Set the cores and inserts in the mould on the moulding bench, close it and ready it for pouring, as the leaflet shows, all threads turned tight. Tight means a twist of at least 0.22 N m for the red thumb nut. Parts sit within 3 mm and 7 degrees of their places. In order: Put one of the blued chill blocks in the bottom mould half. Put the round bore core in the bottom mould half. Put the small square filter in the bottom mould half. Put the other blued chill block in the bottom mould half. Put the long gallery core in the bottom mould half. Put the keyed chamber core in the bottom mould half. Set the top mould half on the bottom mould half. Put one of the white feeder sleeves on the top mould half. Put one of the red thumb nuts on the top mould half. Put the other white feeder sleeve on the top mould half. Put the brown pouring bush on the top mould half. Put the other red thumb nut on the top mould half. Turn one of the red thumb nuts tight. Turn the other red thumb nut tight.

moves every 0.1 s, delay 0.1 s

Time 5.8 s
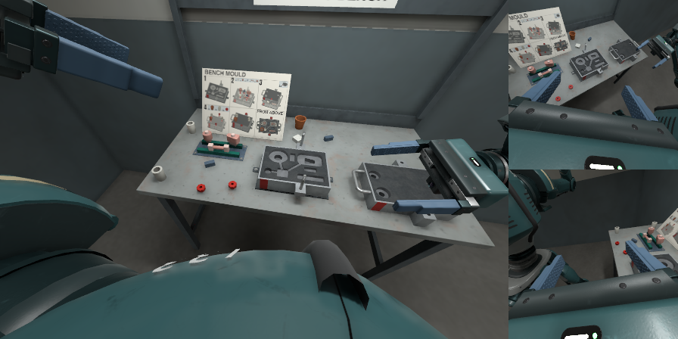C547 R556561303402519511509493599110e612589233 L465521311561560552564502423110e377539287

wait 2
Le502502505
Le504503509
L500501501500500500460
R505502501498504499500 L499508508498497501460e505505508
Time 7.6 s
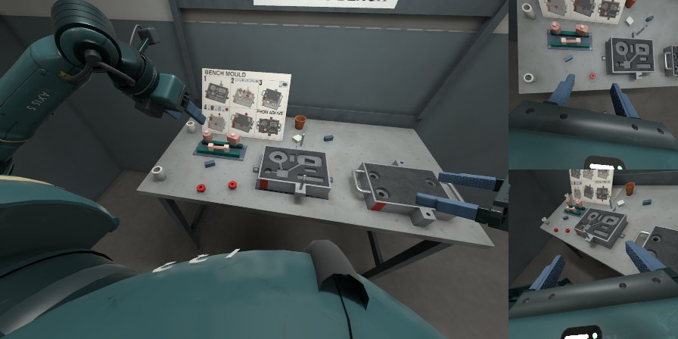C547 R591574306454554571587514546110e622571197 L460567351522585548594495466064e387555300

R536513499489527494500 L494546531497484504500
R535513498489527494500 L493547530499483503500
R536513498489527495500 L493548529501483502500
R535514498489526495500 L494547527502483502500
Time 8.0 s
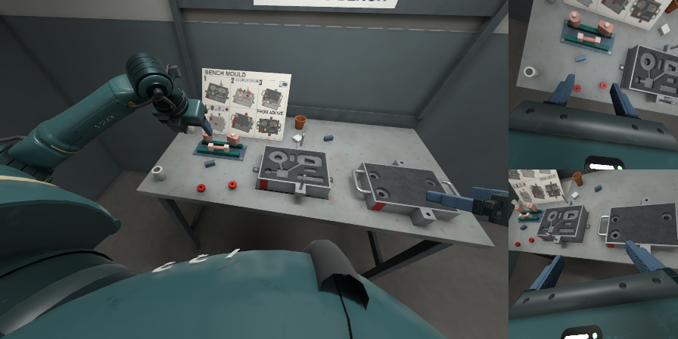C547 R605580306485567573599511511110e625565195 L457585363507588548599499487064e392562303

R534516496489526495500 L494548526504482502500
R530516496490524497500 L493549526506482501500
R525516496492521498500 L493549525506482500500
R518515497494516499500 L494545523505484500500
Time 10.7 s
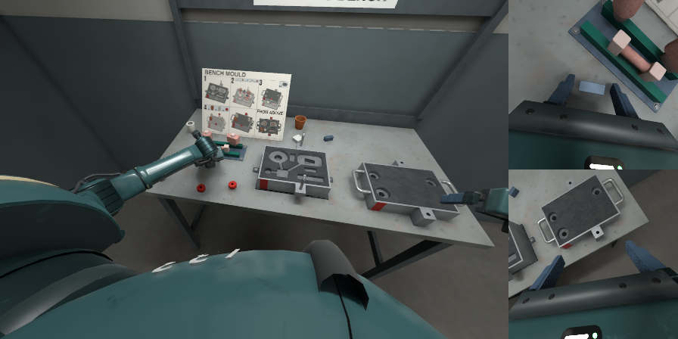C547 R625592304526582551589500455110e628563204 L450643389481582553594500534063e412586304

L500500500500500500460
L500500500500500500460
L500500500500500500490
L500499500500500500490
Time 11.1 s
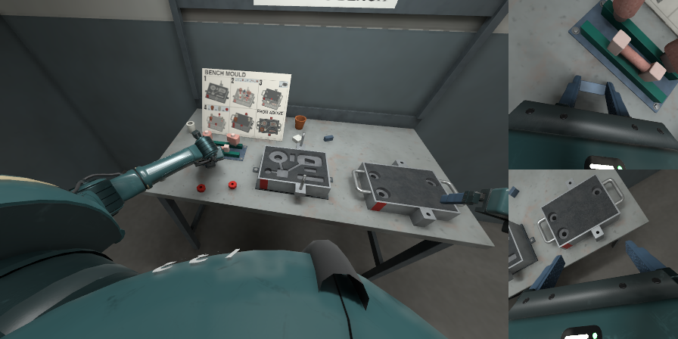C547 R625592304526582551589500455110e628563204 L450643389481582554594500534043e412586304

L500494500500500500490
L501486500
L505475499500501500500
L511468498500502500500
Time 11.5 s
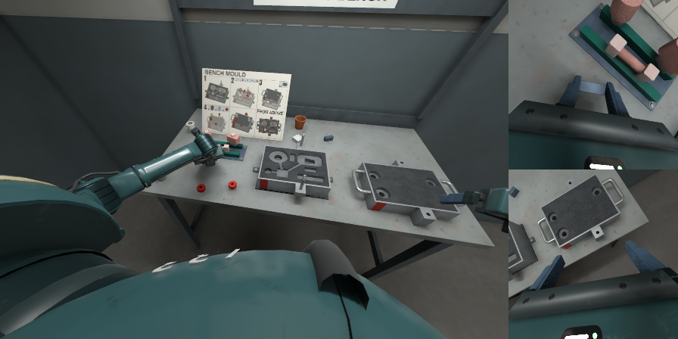C548 R625592304526582551589500455110e628563204 L450639389481582553594500534043e411585304

L524467496500504500500
L538472493500506501500
L547480491500507501500e518496515
L551488490500507500500e521495516
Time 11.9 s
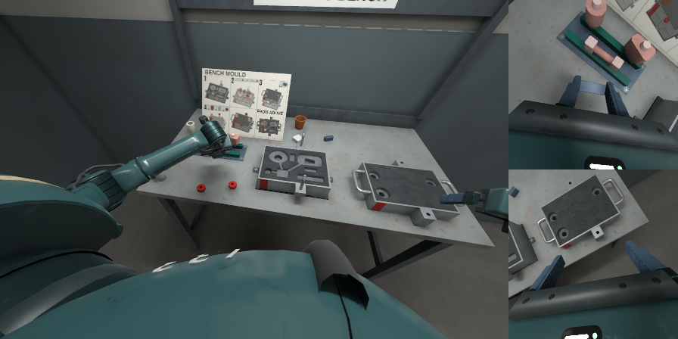C547 R625592304526582551589500455110e628563204 L463626386484582555596500527043e414583308

L552492490500508500500e524494516
L553494489500508500500e526492517
L554495489500508500500e528490517
L554496490500508500500e530488517
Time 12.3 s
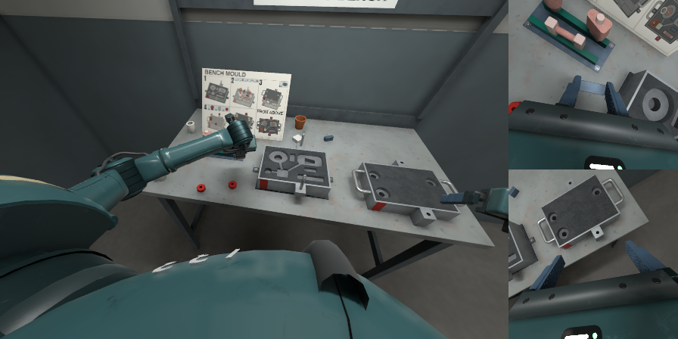C547 R625592304526582551589500455110e628563204 L486623382491582556599500516043e424580315

L553495490500507500500e533490514
L553495489500507500500e535489512
L554495489500508499500e536489510
L553495489500508499500e537487509
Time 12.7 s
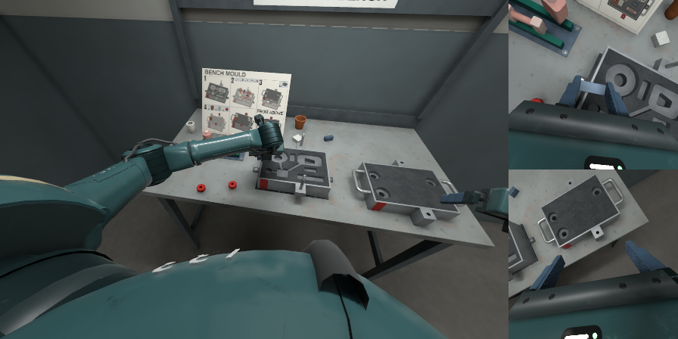C548 R625592304526582551589500455110e628563204 L510621377497582557600500505043e439575322

L553495489500508500500e539488505
L554494489500508500500e542487503
L552495489500508500500e541486501
L550496489501507500500e540489496
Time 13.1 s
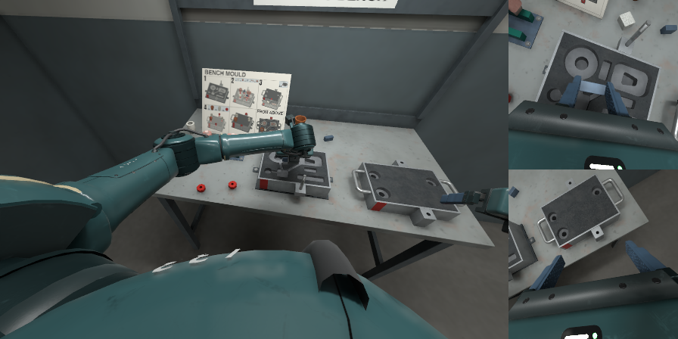C547 R625592304526582551589500455110e628563204 L534619373504582557600500493043e457569324

L544497490500506500500
L536499492500506499500
L523505495
L511510498e511499496
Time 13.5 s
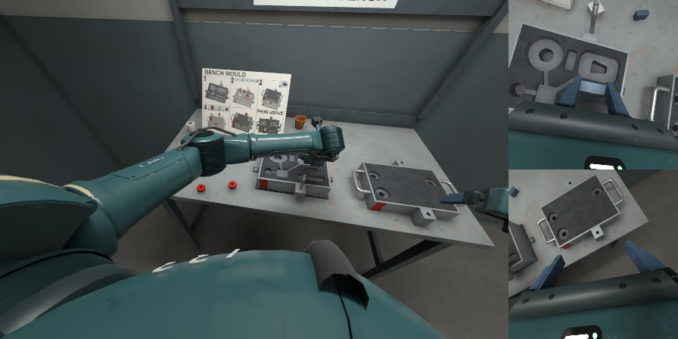C547 R625592304526582551589500455110e628563204 L552619369509582557599500484043e473566322

L504508499500501500500
hold
hold
L500500500
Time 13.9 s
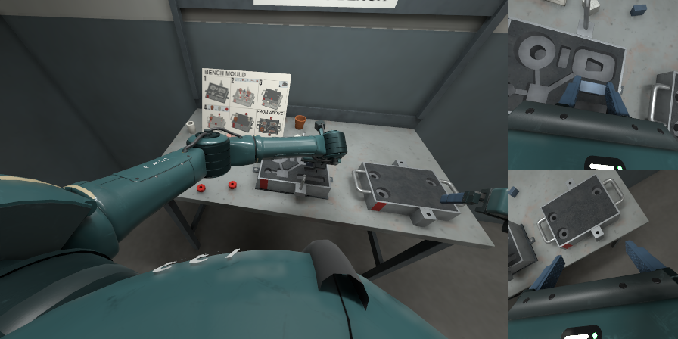C547 R625592304526582551589500455110e628563204 L553621369510582557598500483043e476566321

L500502500
L500504500
L499505500
L499505499
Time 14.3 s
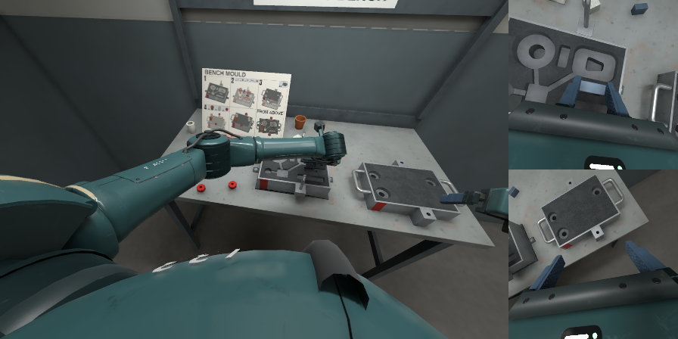C547 R625592304526582551589500455110e628563204 L553623369510582557598500483043e476566320

L499506499
L500506500
L500505500
L500505499
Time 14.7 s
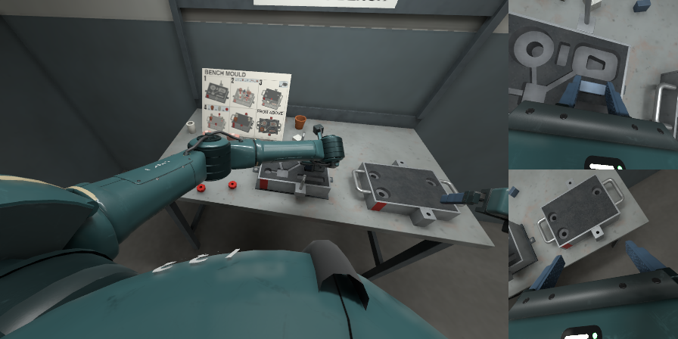C548 R625592304526582551589500455110e628563204 L553625369510582557598500483043e476567320

L500506500
L500506500
L500505500
L500505499
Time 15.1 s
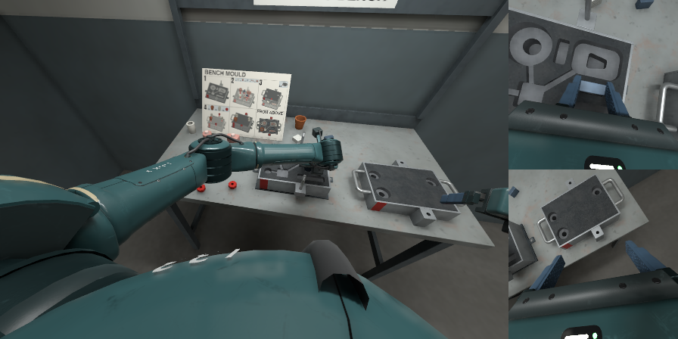C548 R625592304526582551589500455110e628563204 L553628369510582557598500483043e476568319

L500505500e501497501
L500504500e502494502
Le501495502
L500503500
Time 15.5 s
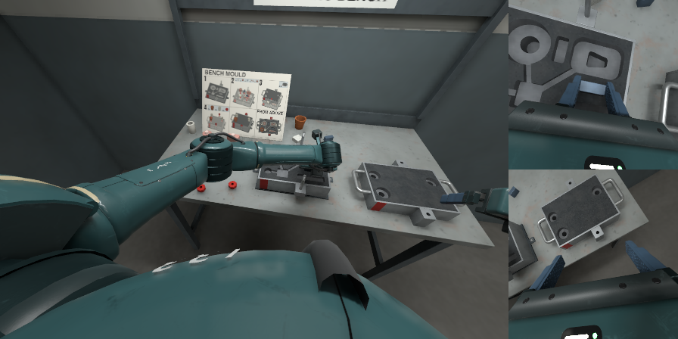C547 R625592304526582551589500455110e628563204 L553629369510582557598500483043e477567320

hold
hold
L500500500500500500500
hold
hold
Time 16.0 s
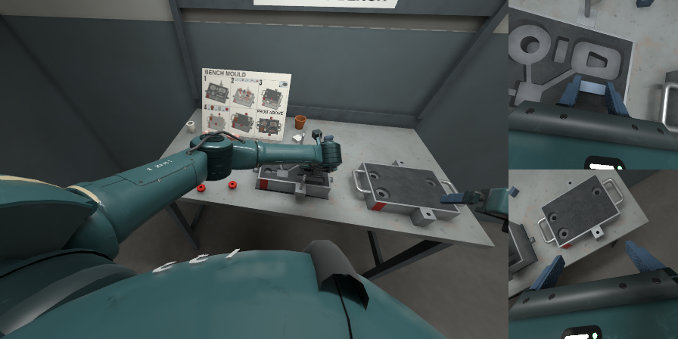C547 R625592304526582551589500455110e628563204 L553629369510582557598500483043e477567320

hold
L500500500500500500519
hold
hold
hold
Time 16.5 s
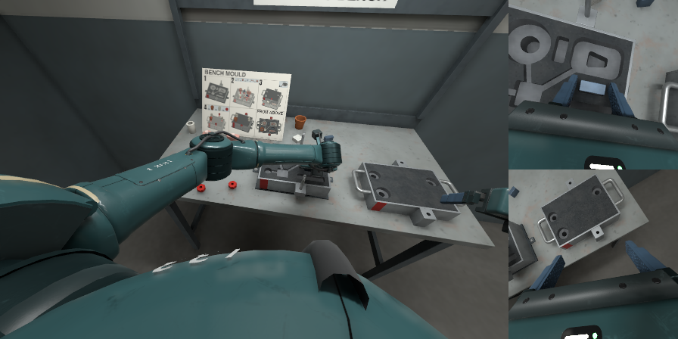C547 R625592304526582551589500455110e628563204 L553629369510582557598500483062e477567320

L500499501
L500493500
L498485501
L489476505
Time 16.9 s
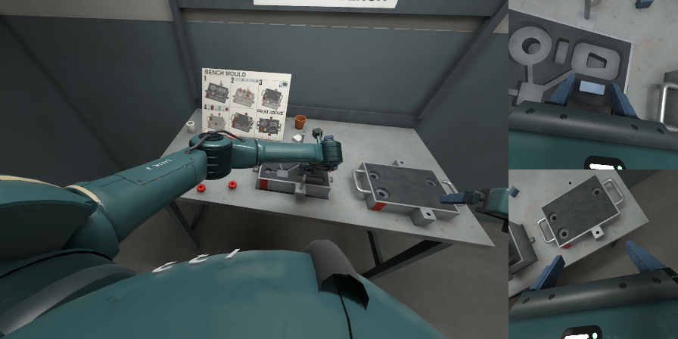C547 R625592304526582551589500455110e628563204 L553626369510582557598500483062e476565321

L476473511
L460479518501499500500
L447488524503498500500
L442495527503498499500
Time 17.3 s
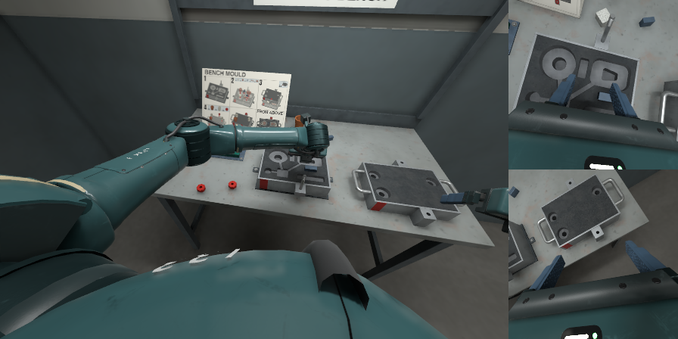C547 R625592304526582551589500455110e628563204 L540617375509581558599500484062e465562326

L442498528503498499500
L441500528503498500500
L442500527502498500500
L442500527502498500500e455494495
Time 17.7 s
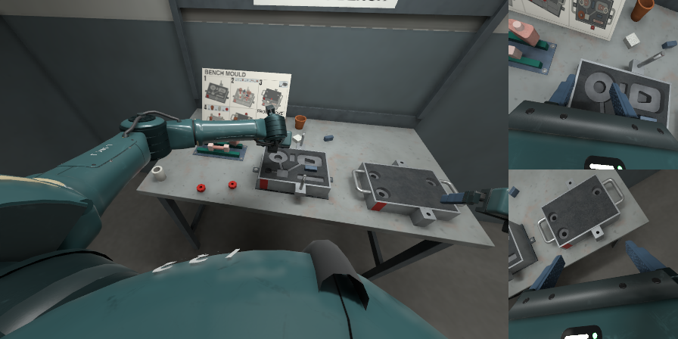C547 R625592304526582551589500455110e628563204 L514616387508578562599500486062e442561328

L442500527503498500500e459492494
L442499527503498500500e460492491
L441499527503498499500e464494490
L441500527503498499500e467493489
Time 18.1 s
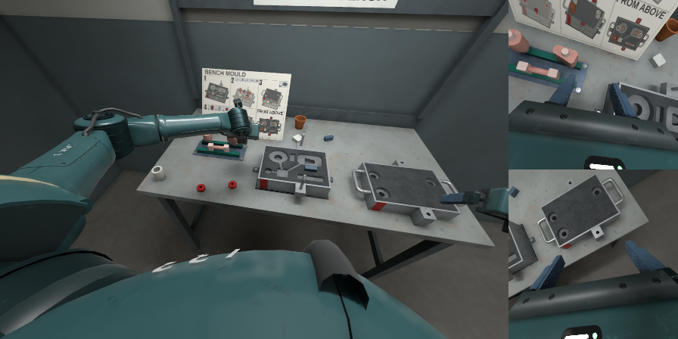C547 R625592304526582551589500455110e628563204 L485616400507575566599500490062e420557324

L440500527503498500500
L441500527503498500500
L444502526
L450504523502499499500
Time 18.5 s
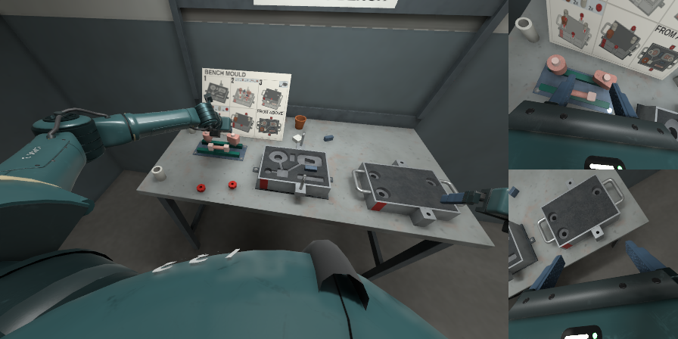C547 R625592304526582551589500455110e628563204 L459617411505573569600500492062e409555319

L459506519502499499500
L470508514502499500500
L479507509
L489504504
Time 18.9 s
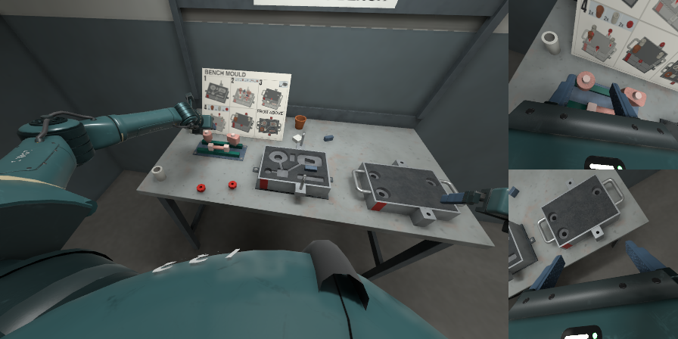C547 R625592304526582551589500455110e628563204 L445619417505571570600500493062e406556318

hold
hold
L501501501
L501506503
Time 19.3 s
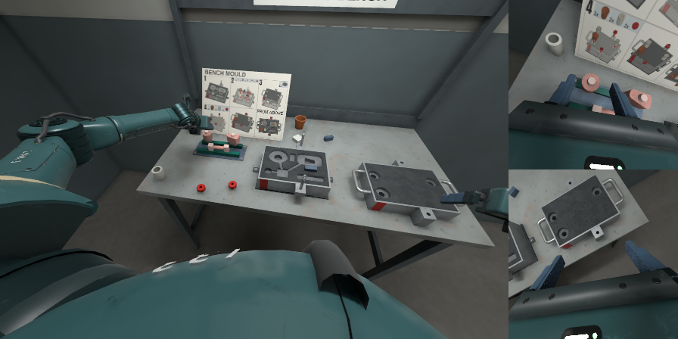C547 R625592304526582551589500455110e628563204 L444620418505571571600500493062e406556317

L501513505
L501518507
L501520509500499500500e516507506
L501518509e517506507
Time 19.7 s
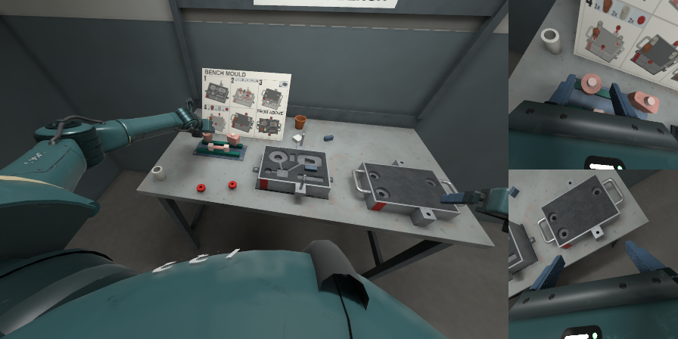C547 R625592304526582551589500455110e628563204 L444627421504571570600500494062e412560320

L501515508
L500511505
L500507504
L500504502
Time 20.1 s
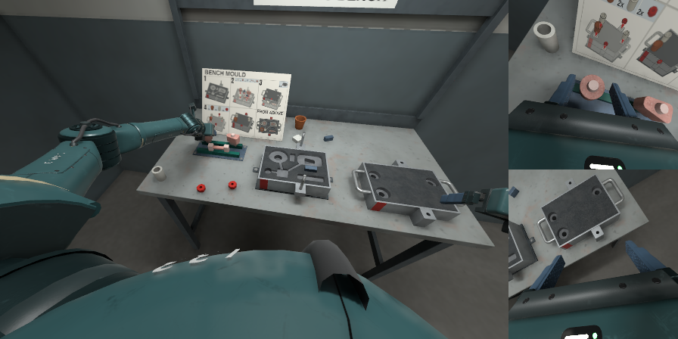C547 R625592304526582551589500455110e628563204 L444632423504571570600500494062e416562321

hold
hold
hold
L500500500500500500460
L500500500500500500460
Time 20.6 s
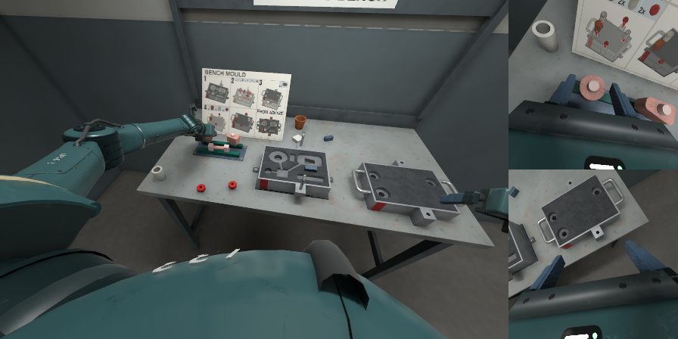C547 R625592304526582551589500455110e628563204 L444633424504571570600500494062e417562321

L500500500500500500460
L500500500500500500460
L500500500500500500460
L500500500500500500490
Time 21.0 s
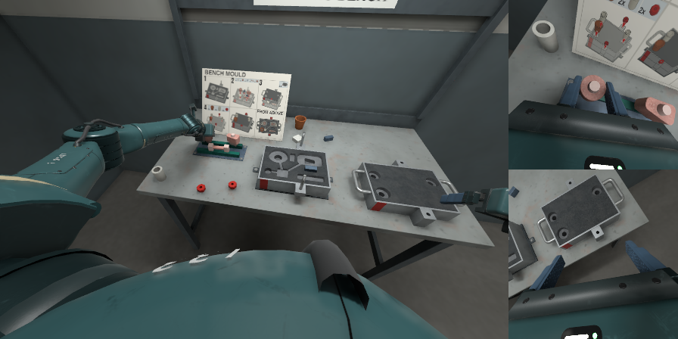C547 R625592304526582551589500455110e628563204 L444633424504571571600500494041e417562321

L500497500500500500490
L500490500500500500490
L502480499500501500500
L506471497500502500500
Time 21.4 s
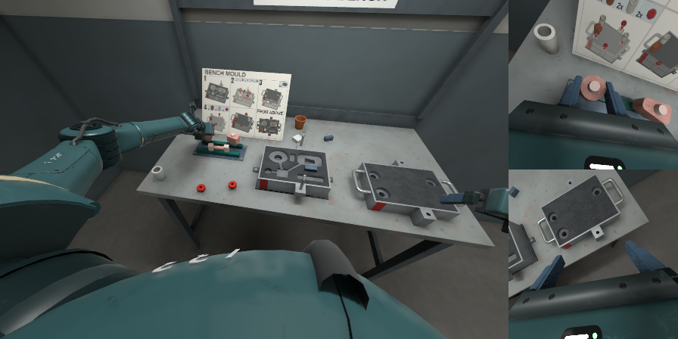C548 R625592304526582551589500455110e628563204 L444629423505571570600500493041e415560321

L516468493500505500500
L529471487500508500500
L539478483500510500500
L545487480500511500500
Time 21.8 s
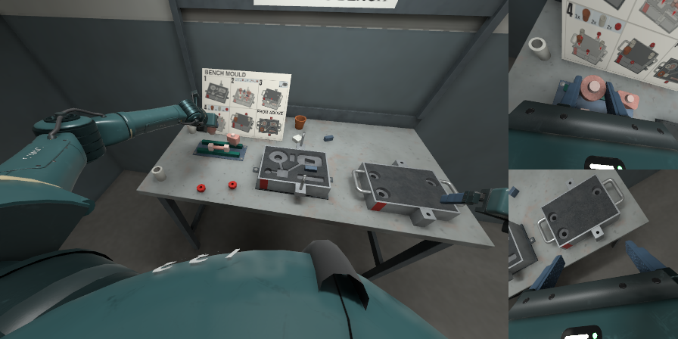C547 R625592304526582551589500455110e628563204 L454617420511571570599500485041e411556320

L548495479500511500500e504497503
L549499479500511500500
L549499479500511500500
L549499479500511500500
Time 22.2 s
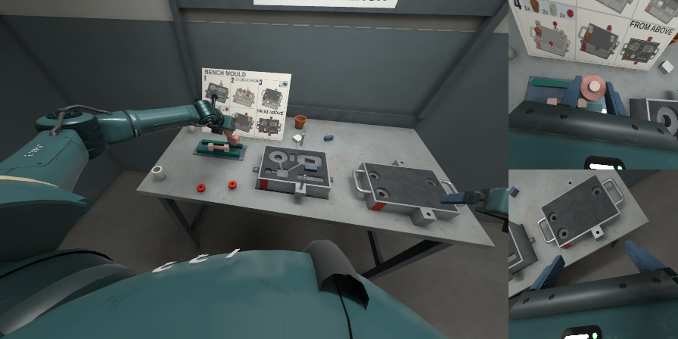C548 R625592304526582551589500455110e628563204 L475615410522571567595500469041e412555321

L549500478500512500500
L549500477500512500500e515501506
L548500478500511500500e518501507
L548500479500511500500e520502507
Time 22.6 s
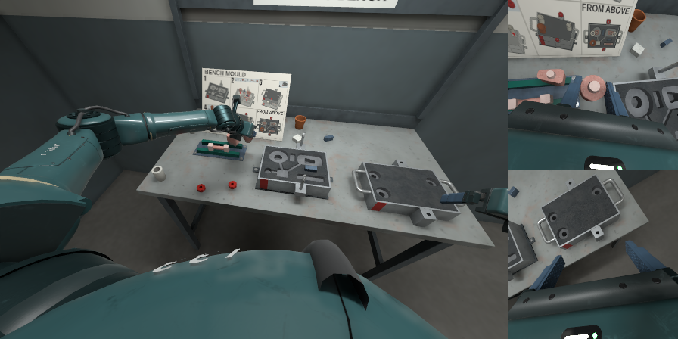C548 R625592304526582551589500455110e628563204 L496615401533571562588500453041e418556324

L548501478500511500500e521503506
L547501478500511500500e523503506
L541505480500509500500e522505504
L533509485500506499500e520507503
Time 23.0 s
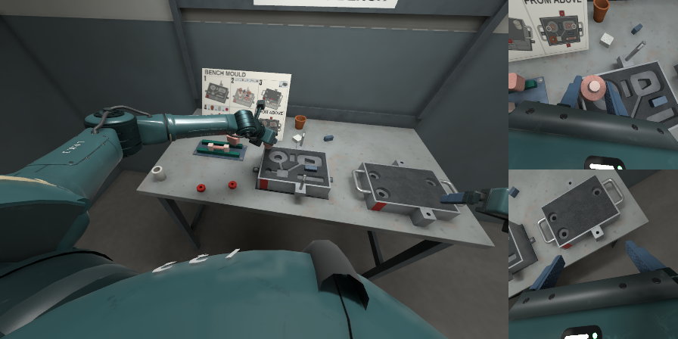C547 R625592304526582551589500455110e628563204 L519616390544571555578500438041e430558327

L522512490500503500500
L511514495
L503511498
L500505500
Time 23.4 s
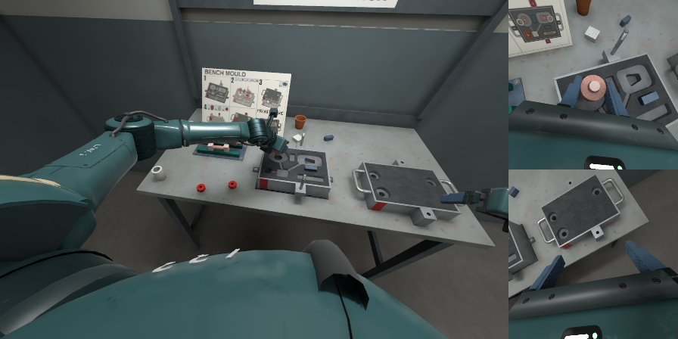C547 R625591304526582551589500455110e628563204 L525621388545571554577500436041e435560327

hold
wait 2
L500501499
L500504499
L499505499
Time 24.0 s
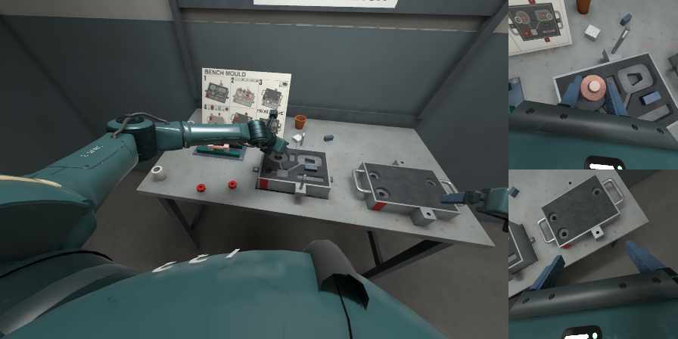C547 R625591304526582551589500455110e628563204 L525621388545571554577500436041e435561327

L499505500
L499506500
L500506499
L500506500
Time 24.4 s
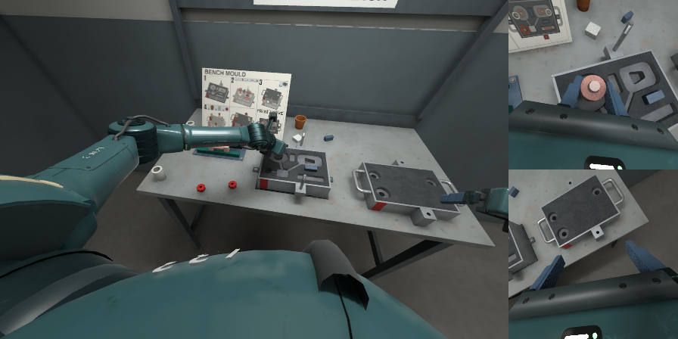C547 R625591304526582551589500455110e628563204 L525624387545571554577500436041e435563327

L500505500
L500505500
L500505500
L500505500
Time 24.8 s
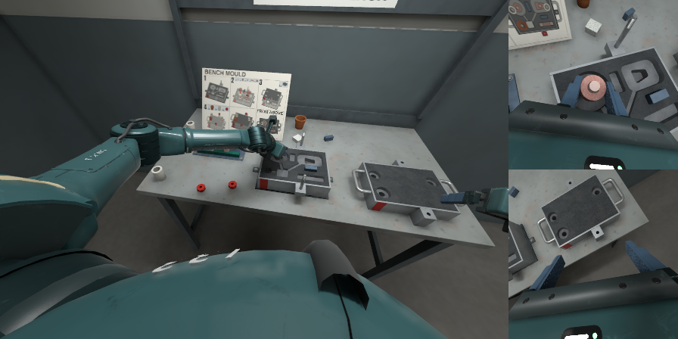C547 R625591304526582551589500455110e628563204 L525626387545571554577500436041e436564326

L500505500
L500505500
L500504500
L500503500
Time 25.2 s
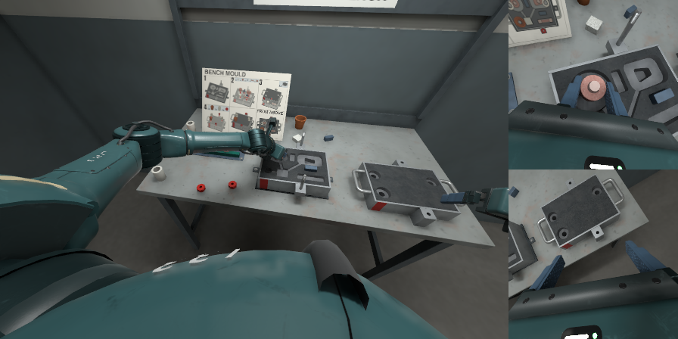C547 R625591304526582551589500455110e628563204 L525629387545571554577500436041e436565326

hold
L500503500500500500500
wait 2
L500500500
hold
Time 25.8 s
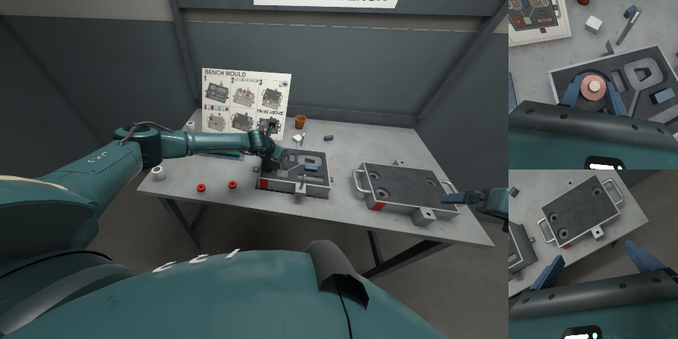C547 R625591304526582551589500455110e628563204 L525629387546570554576500436041e436566326

hold
hold
L500500500500500500515
hold
hold
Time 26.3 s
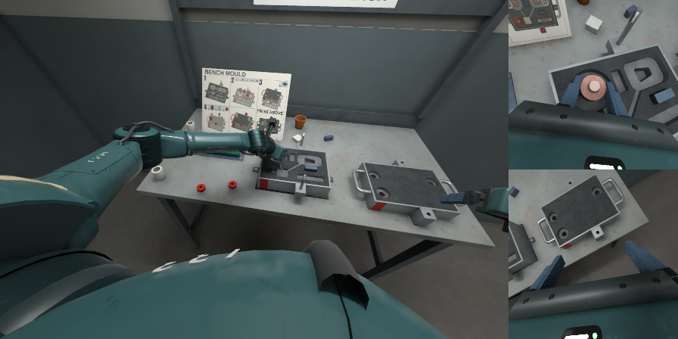C547 R625591304526582551589500455110e628563204 L525629387546571554577500436050e436565326

hold
L500499500
L500493500
L500485499
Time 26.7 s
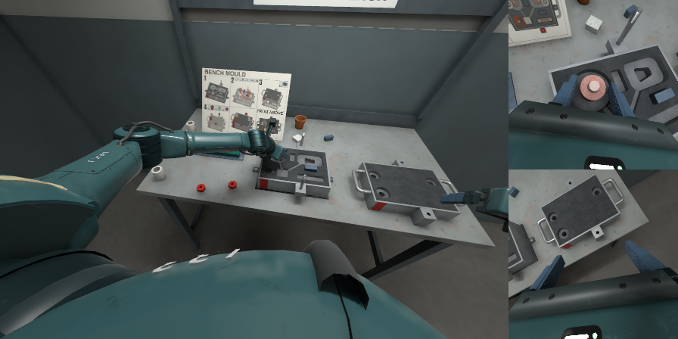C547 R625591304526582551589500455110e628563204 L525629387545571554577500436056e436565326

L497476493
L494469485
R500500500 L491463475
L489462468e475482499
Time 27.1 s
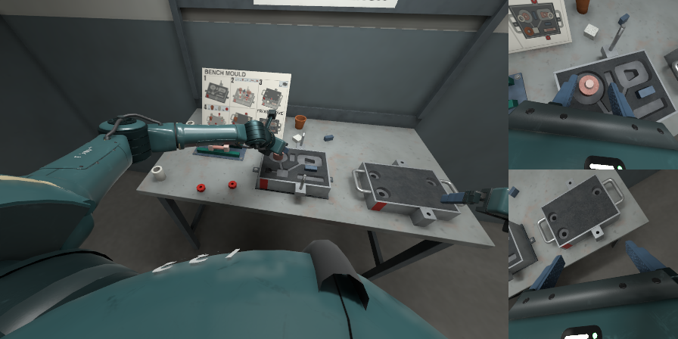C547 R625591304526582551589500455110e628563204 L523617383546570554577500436056e432561326

L489465468
L490470471
L492476476500501501500
L494482482
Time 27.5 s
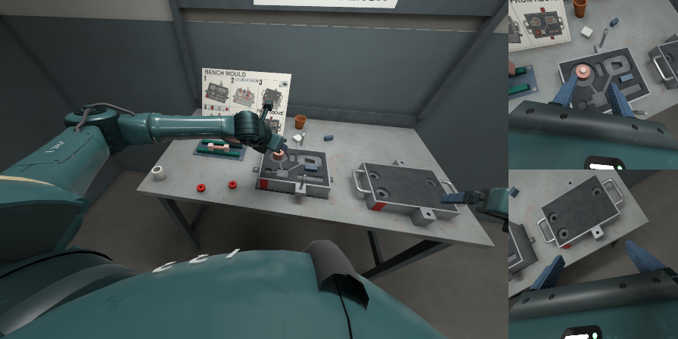C547 R625592304526582551589500455110e628563204 L519601368546570555576500435056e420554325

L497490490
hold
hold
hold
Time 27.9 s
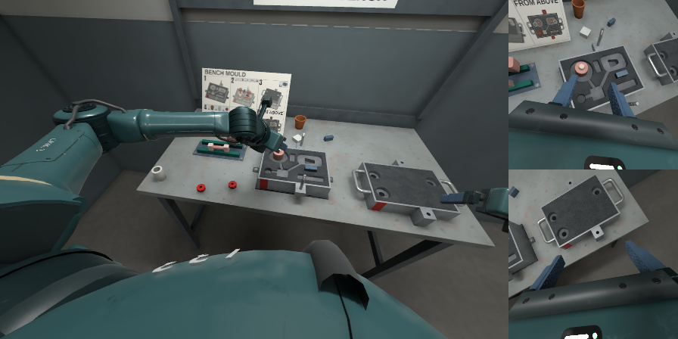C547 R625592304526582551589500455110e628563204 L518598366546571554576501435056e419553325

hold
B506497502
B516492506
B528486510
B538481513
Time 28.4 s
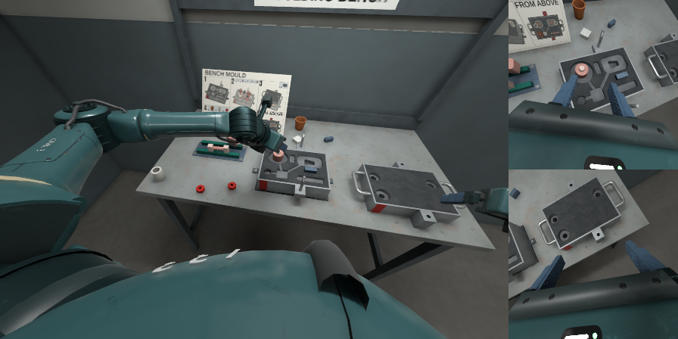C547 R626591304526582552589500455110e628563205 L518598366546570554576500435056e419553325

B546477516
B551474518
B556473520
B556473520
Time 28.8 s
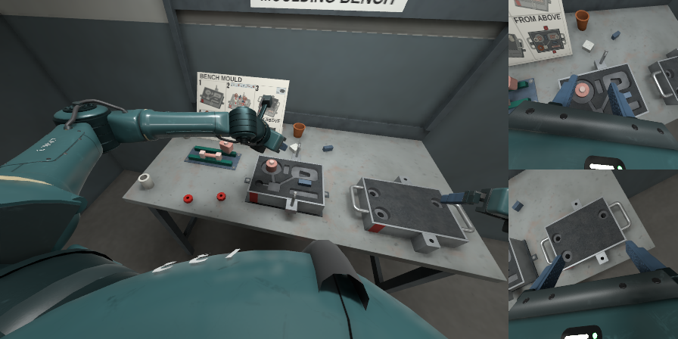C547 R626591304526582551589500455110e628563204 L518598366546570554576500435056e419553325

B555473520
B551475518
B544478516
B536482513
